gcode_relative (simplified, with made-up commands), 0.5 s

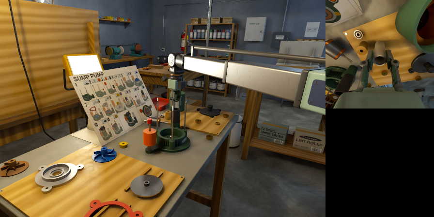R 861 -462 72, 0 0 -100, -25 -97 0, 31. Base. Camera 372 487 406, 49 -81 -32, -86 -52 2

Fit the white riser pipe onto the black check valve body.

G91 G1 X-5.1 Y9.0 Z45.5 A0.0 B0.0 C0.0 S16.5
